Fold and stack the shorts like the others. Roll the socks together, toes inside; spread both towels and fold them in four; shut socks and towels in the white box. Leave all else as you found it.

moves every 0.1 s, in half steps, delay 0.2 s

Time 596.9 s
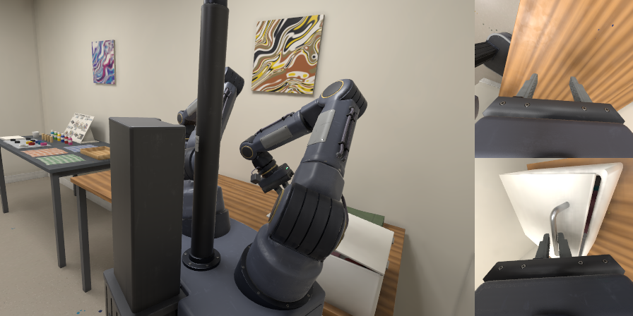C513 R553582452566574485438564544017e565498416 L450585541508600499520500598065e490488490

R499500496500500498500
R500504498
R498508498
R498512498498500498500
R498516498497500496500
R496518499497500494500
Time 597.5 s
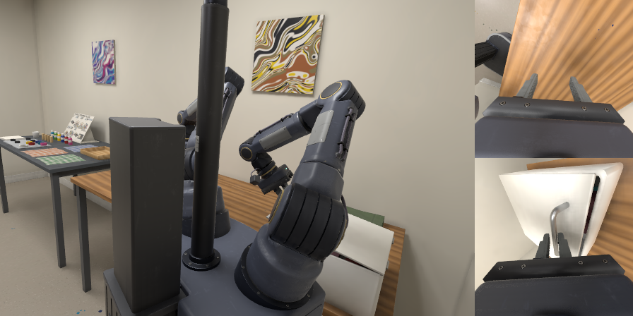C513 R553584452566573485438565544017e564499418 L450585541508600499520500598065e490488490

R496518499
R496520499497500496500
R498520498497500496500e495522519
R498518498497500496500
R498518498497500496500
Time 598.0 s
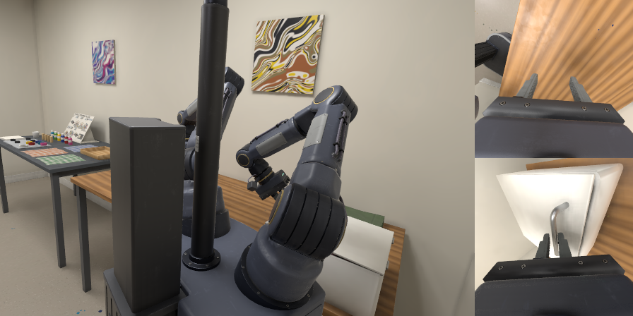C513 R552589452569570483441569542017e561503422 L450585541508600499520500598065e490488490

R500514498
R500512498500500498500
R498506498500500498500
R498502498
hold
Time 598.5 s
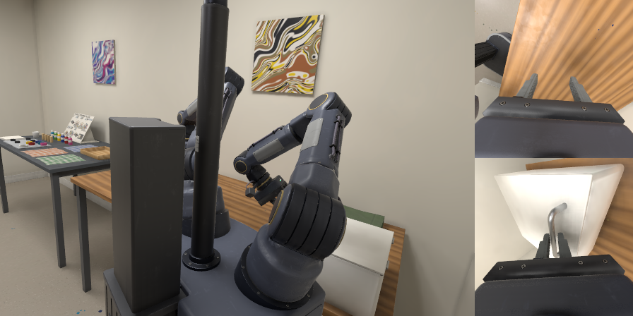C513 R552593452571568482442571541016e560506425 L450585541508600499520500598065e490488490

hold
R500498498500500500507
R500496498500500500513
R498494498
R495490497502500502514
R488484500
R478478503
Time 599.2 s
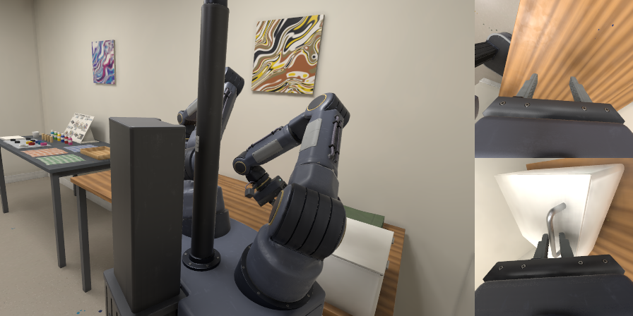C513 R552592453571568481443571540030e560506425 L450585541508600499520500598065e490488490

R472474504e472486500
R472472504500500500503e463478495
R472472504
R474472504500500500505
R476472503503502504500
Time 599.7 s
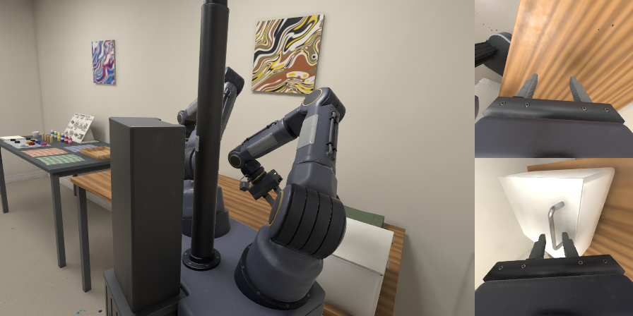C513 R546587454571568482442571541033e553501424 L450585541508600499520500598065e490488490

R476470503507500509508
R476464503510500515500
R476460501512500516509
R480456501513500518500
R486450502513500520509
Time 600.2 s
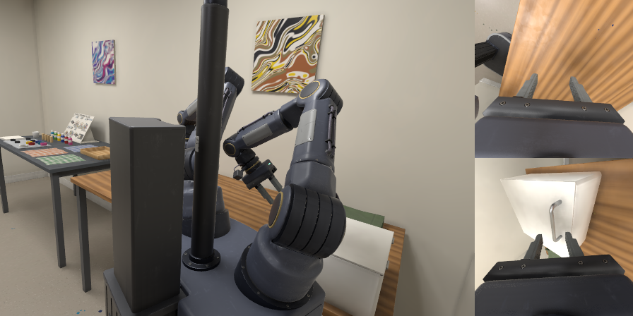C513 R539579456565574485437564544053e553496419 L450585541508600499520500598065e490488490

R494446501513500520500
R502446498515502518508e536472455
R504446497515500518500
R506450497513500518505
R506456499510500517500
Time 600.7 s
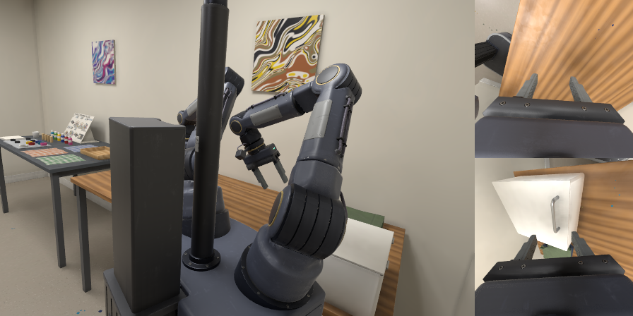C513 R537566456552585495428546552072e561488407 L450585541508600499520500598065e490488490

R508464499508500513500
R506478499505500505500
R502492498
hold
hold
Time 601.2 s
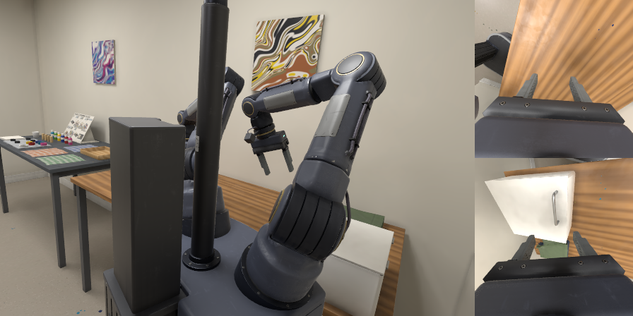C513 R539557457542591502423535554077e565484400 L450585541508600499520500598065e490488490

hold
hold
hold
hold
hold
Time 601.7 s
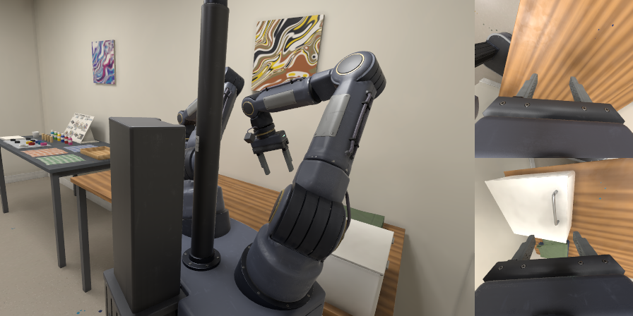C513 R539557457542591502424535554077e565484400 L450585541508600499520500598065e490488490

hold
hold
hold
hold
hold
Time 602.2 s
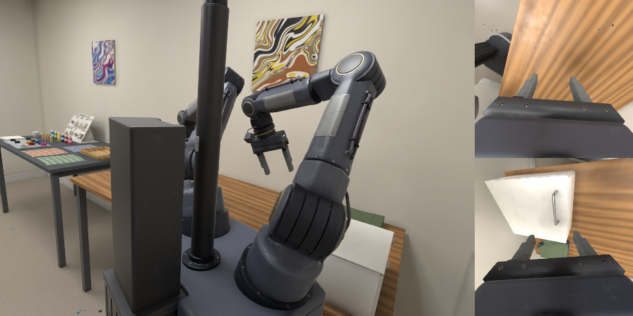C513 R539557457542591502424535554077e565484400 L450585541508600499520500598065e490488490

done
